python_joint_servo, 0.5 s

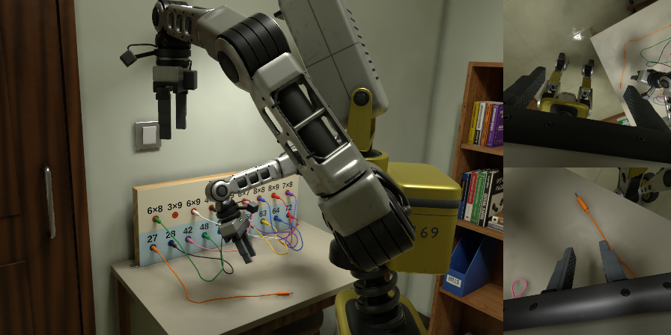R joints 38 74 -58 110 90 -98 -137, 265 -346 109, -46 8 -88, 16 99 0, 34. L joints 144 -4 -116 59 -30 98 -125, 401 -42 523, 0 0 -100, 0 -100 0, 110. Torso joints 464. Base. Camera 176 805 668, 8 -97 -25, -100 -9 3
right.servo_j([0.660, 1.285, -1.012, 1.913, 1.572, -1.703, -2.399])
right.gripper.move(0.034)
left.servo_j([2.520, -0.077, -2.032, 1.031, -0.522, 1.718, -2.190])
left.gripper.move(0.110)
torso.move(0.464)
base.move(0.000, 0.000, 0.000)

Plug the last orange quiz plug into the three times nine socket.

right.servo_j([0.491, 1.379, -1.086, 2.069, 1.488, -1.482, -2.334])
left.servo_j([2.520, -0.077, -2.032, 1.031, -0.523, 1.718, -2.190])
